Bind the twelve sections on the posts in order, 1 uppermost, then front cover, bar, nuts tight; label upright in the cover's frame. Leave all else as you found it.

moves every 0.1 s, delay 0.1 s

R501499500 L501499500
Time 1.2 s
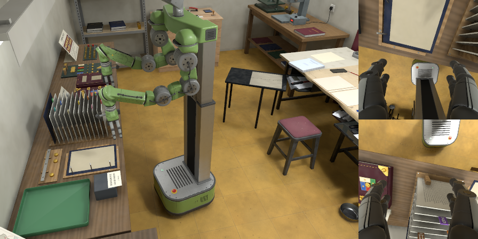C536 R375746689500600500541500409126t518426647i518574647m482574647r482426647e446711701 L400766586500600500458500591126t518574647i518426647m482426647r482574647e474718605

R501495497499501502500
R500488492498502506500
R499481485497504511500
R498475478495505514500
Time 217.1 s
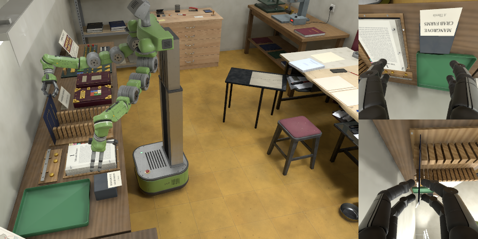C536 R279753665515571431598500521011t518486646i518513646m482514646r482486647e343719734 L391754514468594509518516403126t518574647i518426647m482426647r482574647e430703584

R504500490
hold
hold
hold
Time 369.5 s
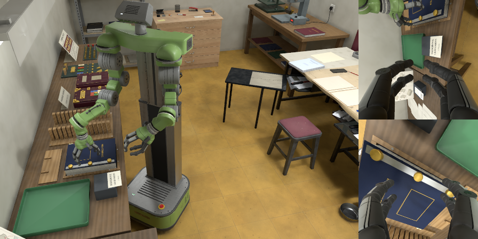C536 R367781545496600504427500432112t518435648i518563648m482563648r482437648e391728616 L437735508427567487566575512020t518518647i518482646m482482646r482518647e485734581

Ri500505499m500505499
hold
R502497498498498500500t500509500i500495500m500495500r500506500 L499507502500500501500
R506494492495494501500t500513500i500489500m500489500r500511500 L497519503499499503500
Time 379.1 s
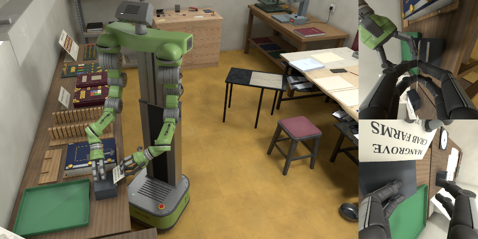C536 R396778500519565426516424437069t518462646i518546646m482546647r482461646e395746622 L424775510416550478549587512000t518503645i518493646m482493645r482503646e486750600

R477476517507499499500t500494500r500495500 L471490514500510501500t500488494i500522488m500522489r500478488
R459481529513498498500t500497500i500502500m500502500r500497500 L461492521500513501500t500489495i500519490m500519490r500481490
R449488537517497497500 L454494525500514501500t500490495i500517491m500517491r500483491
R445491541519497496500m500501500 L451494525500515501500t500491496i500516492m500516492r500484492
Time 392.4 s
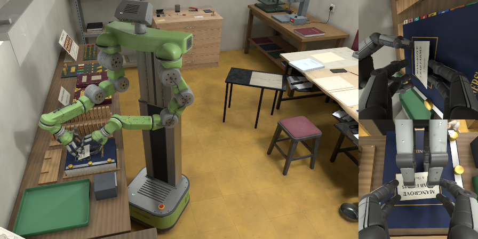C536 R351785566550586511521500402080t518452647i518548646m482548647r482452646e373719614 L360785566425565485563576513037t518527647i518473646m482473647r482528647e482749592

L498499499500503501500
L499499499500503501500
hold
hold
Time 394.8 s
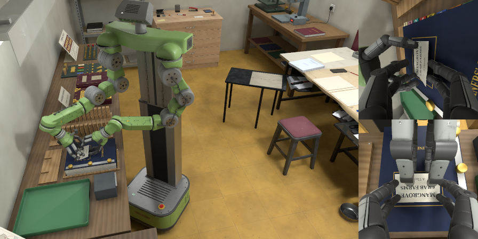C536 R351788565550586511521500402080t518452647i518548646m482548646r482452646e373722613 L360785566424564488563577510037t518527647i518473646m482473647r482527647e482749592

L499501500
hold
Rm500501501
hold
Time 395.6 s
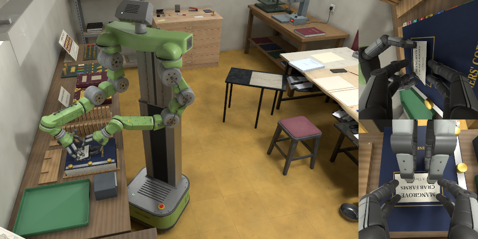C536 R351788565550586511521500402080t518452647i518548646m482548647r482452647e373721613 L365785567424564488563577510037t518527647i518473646m482473647r482527647e487749593

R502504502 L540487509
R503500502 L538480509
R504496502 L533475508
R508494503 L524476506
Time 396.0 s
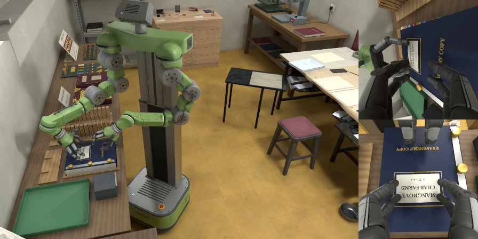C536 R351788566550586511521500402080t518452647i518548646m482549647r482453647e373721613 L379778570424564488563577510037t518527647i518473646m482473647r482527647e499747596

R511493504m500499500r500499500 L518481504
R514498504r500499499 L510489503
R513502503
R508507502
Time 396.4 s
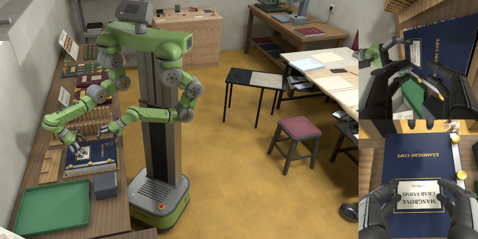C536 R356786567550586511521500402080t518452647i518548646m482549647r482453647e376720615 L385772571424564488563577510037t518527647i518473647m482473647r482527647e506743598

R502509501r500499500
hold
R500504501
hold
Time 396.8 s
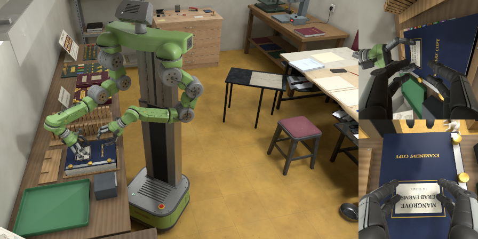C536 R357788567550586511521500402080t518452647i518548646m482548646r482452646e377722616 L385772571424564488563577510037t518527647i518473647m482473647r482527647e506743598

hold
R507504503t500505499i500494500m500494500r500506500
R513503504t500511499i500488500m500488500r500512500
R517503505t500511500i500488500m500487500r500513500
R516503505t500511500i500488500m500487500r500513500
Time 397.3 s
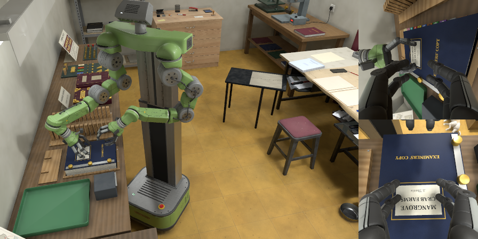C536 R359788567550586511521500402065t518459646i518541646m482543646r482457646e379722618 L385772571424564488563577510037t518527647i518473647m482473647r482527647e506743598

R505503503t500511500i500488500m500488500r500512500
R493503500t500511500i500488500m500488501r500512501
R480503497t500511500i500488500m500489501r500512501e485504489 Le500499500
R473504495t500512500i500488500m500489500r500511500
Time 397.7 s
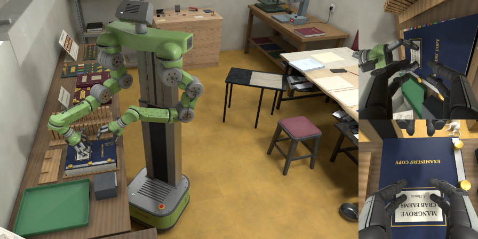C536 R361788568550586511521500402041t518471646i518529647m482532646r482468646e379722618 L385772571424564488563577510037t518527647i518473647m482473647r482527647e506743598

R473504495t500512500i500488500m500488500r500512500 L499501500500500499500
R480504497t500507500i500493500m500488500r500511500
R493504500t500505500i500495500m500490500r500511500 L499500500
R507504503t500503500i500497500m500499500r500499500
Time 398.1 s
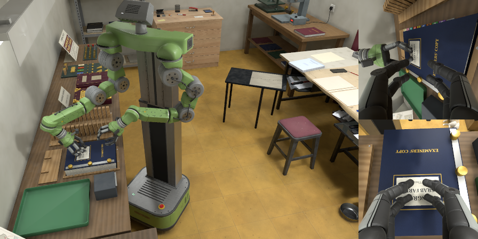C536 R351788566551586511521500402014t518485646i518515647m482519646r482480646e373722613 L385772571424564488563577510037t518527647i518473647m482473647r482527647e506743598

R520505506t500503499i500495498m500496498r500505498
R530505508t500504498i500493497m500492497r500509497
R531504508t500505498i500492497m500491497r500510497
R523503507i500493498m500493499r500507499
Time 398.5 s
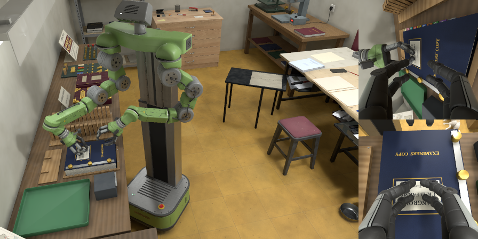C536 R357788567550586511521500402005t518489646i518510645m482514645r482485644e377722616 L384772571425565488564576510037t518527647i518473647m482473647r482527647e506743598

R507502503t500504499i500494498m500495499r500505499
R491501499t500505498i500494498m500495499r500505499
R478501496t500503499i500497499m500499500r500501500
R472501494t500496502i500507503m500506504r500495504
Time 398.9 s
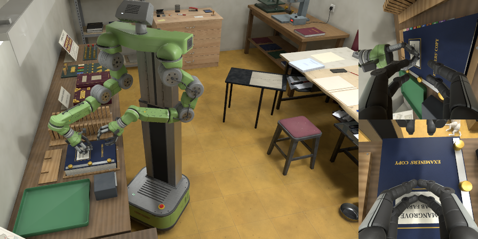C536 R361789568550586511521500402000t518492645i518505644m482506643r482493643e379723618 L385772571424564488564577510037t518527647i518473647m482473647r482527647e506743598

R475501495m500508505r500494505
R482502497m500508505r500493505
R496503501m500508504r500494504
R509504504t500499500r500494503
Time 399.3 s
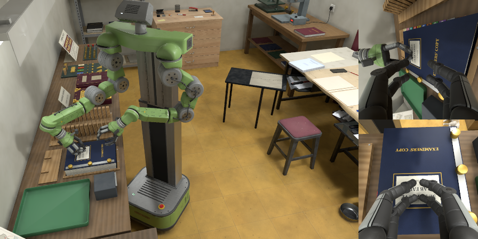C536 R351788565550586511521500402006t518489646i518511646m482510646r482490646e372721613 L385772571424564488564577510037t518527647i518473646m482473647r482527647e506743598

R522504506m500507503r500493503
R531505508m500507503r500493503
R531505508
R525505507
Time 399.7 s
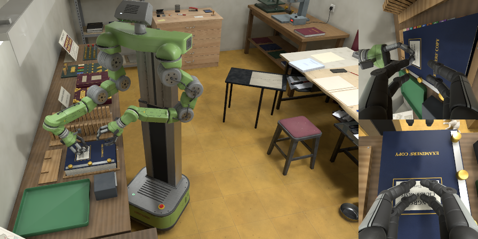C536 R356788567549586510521500402008t518488646i518512647m482511646r482489646e377722616 L385772571425565488564576510037t518527647i518473647m482473647r482527647e506743598

R515505505m500506503r500493503e507506506 Le500499500
hold
hold
hold
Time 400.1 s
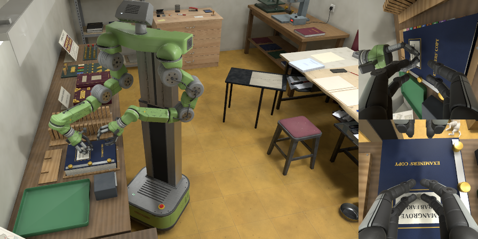C536 R362788568549586510521500402008t518488646i518512647m482513647r482488647e381723619 L385772571424564488564577510037t518527647i518473647m482473647r482527647e506743598

R500496501t500497500i500503500m500508502r500491502
R495486499501500500500t500492500i500509500m500515501r500485501e497495498
R486475493499500503500t500487500i500514500m500518499r500482499e495492495
R479470488498500507500t500487500i500513500m500510498r500490498
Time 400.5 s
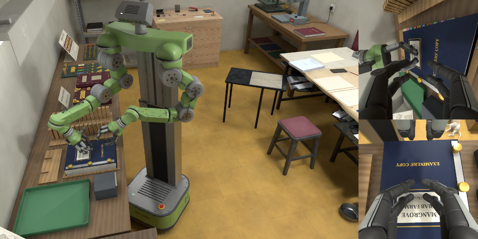C536 R361785568550586511521500402014t518485646i518515647m482520649r482480649e380722619 L385772571424564488564576510037t518527647i518473647m482473647r482527647e506743598

R474468485498500510500m500503498r500497498
R472469483498500512500m500499499r500501499
R473471483497500512500
R477476485497500510500
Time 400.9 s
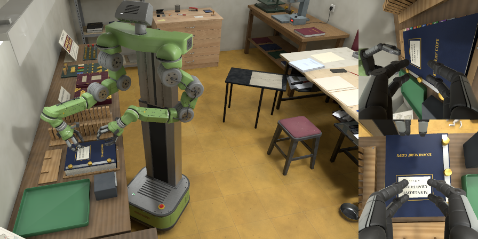C536 R351773562538592508521500402039t518472646i518527647m482529647r482471646e377716615 L385772571424564488564576510037t518527647i518473647m482473647r482527647e506743598

R482482489498500508500
R488486493499500506500
R494492497
Re500506499
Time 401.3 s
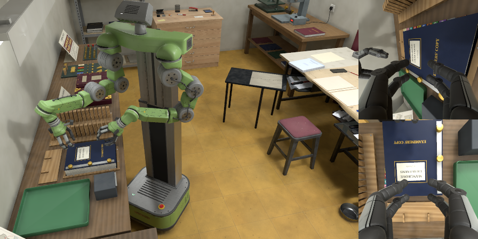C536 R341765556526596506521500402040t518472646i518528647m482528647r482472646e374713611 L385772571424564488564576510037t518527647i518473647m482473647r482527647e506743598

hold
hold
L500490504t500503500i500497500m500497500r500503500
L499480507t500508500i500491500m500492500r500509500
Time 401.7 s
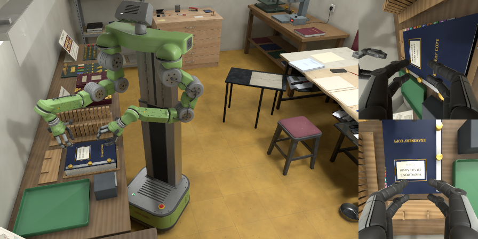C536 R341765556526596506521500402040t518472646i518528647m482528647r482472646e374714611 L385772571424564488564576510037t518527647i518473647m482473647r482527647e506743598

L499472509t500511500i500489500m500489500r500511500
L499471510t500508500
L498474509
L499481507
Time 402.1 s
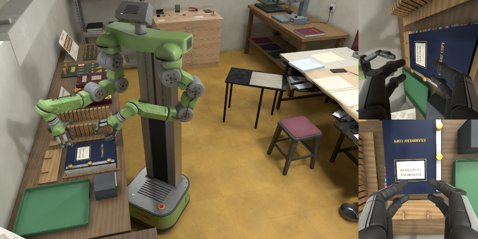C536 R341765556526596506521500402040t518472646i518528647m482528647r482472646e374714611 L384762574425564488564576510057t518537647i518464647m482464647r482536647e505741597

L500490505
L500496502
hold
Le499507500
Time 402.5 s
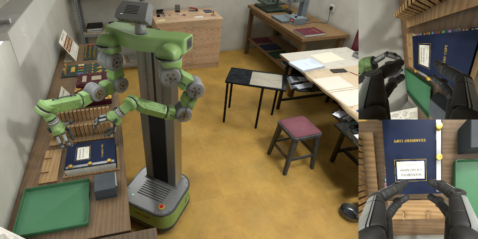C536 R341765556526596506521500402040t518472646i518528647m482528647r482472646e374714611 L384757576425564488564576510059t518538647i518462646m482462647r482538647e503740596

hold
hold
L501500501
hold
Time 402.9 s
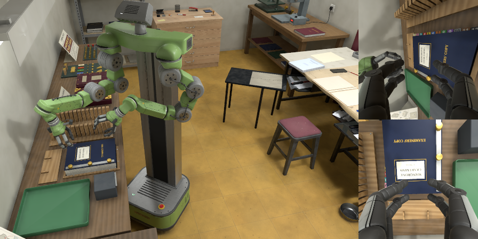C536 R341765556526596506521500402040t518472646i518528647m482528647r482472646e374714611 L384757576424564488564576510059t518538647i518462646m482462647r482538647e503741596

hold
hold
hold
hold
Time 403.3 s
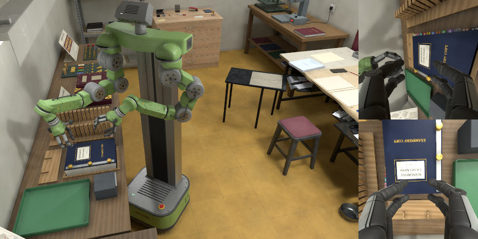C536 R341765556526596506521500402040t518472646i518528647m482528647r482472646e374714611 L384757576424564488564576510059t518538647i518462646m482462647r482538647e503741596

hold
hold
hold
hold
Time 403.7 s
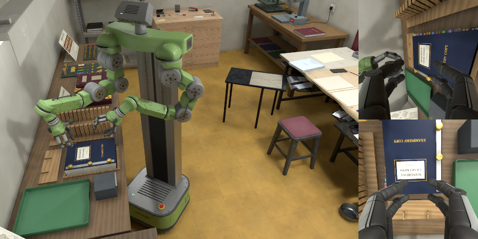C536 R341765556526596506521500402040t518472646i518528647m482528647r482472646e374714611 L384757576424564488564576510059t518538647i518462646m482462647r482538647e503741596

done
